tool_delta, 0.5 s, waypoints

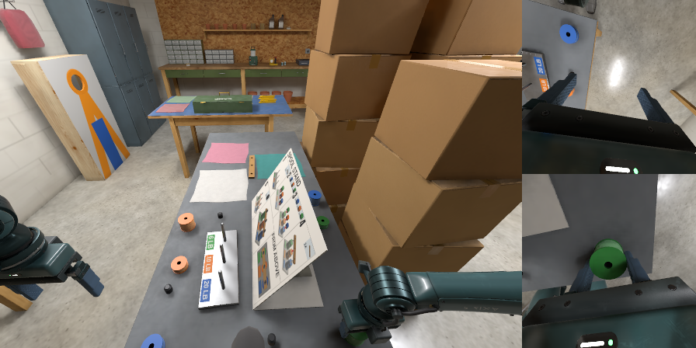R 229 580 171, 0 100 1, 100 0 9, 54. L -388 417 187, 0 100 0, -100 0 -5, 110. Base. Head -3 35. Camera 1411, 0 58 81, 100 0 0

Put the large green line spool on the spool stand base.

R511504443500499500495 L500500500 B500500500
